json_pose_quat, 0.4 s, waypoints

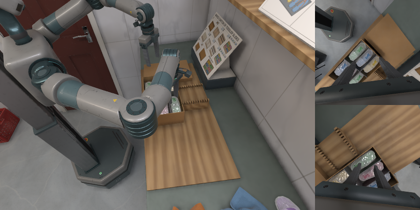R 539 -441 988, 2 -2 -100, -96 -26 -1, 49. L 589 -195 1092, 4 -2 -100, 92 38 3, 90. Base. Camera 169 -900 1631, 33 56 -76, 81 -58 -8
{"right": {"position": [0.539, -0.441, 0.988], "rotation": [0.004, 0.795, -0.607, 0.013], "gripper": 0.049}, "left": {"position": [0.589, -0.195, 1.092], "rotation": [0.021, 0.556, 0.831, 0.001], "gripper": 0.090}, "base": [0.000, 0.000, 0.000]}

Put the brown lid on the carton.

{"right": {"position": [0.529, -0.454, 0.990], "rotation": [-0.001, 0.822, -0.569, -0.001]}, "left": {"position": [0.576, -0.197, 1.080], "rotation": [-0.002, 0.493, 0.870, 0.001]}}
